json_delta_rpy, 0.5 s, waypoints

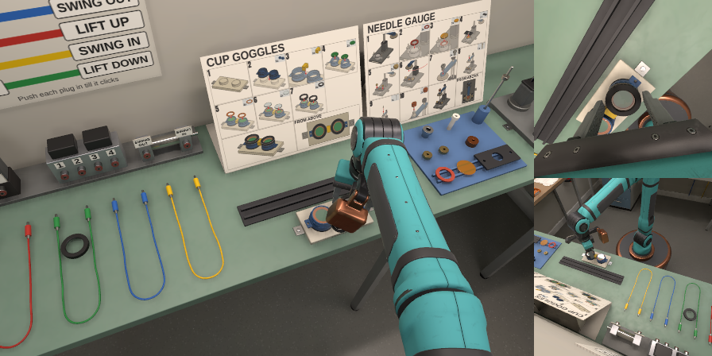R 562 -182 55, 0 1 -100, -57 -82 -1, 66. Camera 152 186 821, 56 -21 -80, -30 -95 3

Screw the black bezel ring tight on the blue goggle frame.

{"arm": {"position": {"x": 0.2, "y": 0.0, "z": 0.7}, "rotation": {"roll": 0.0, "pitch": 0.1, "yaw": 0.9}, "grip": 0.44}}
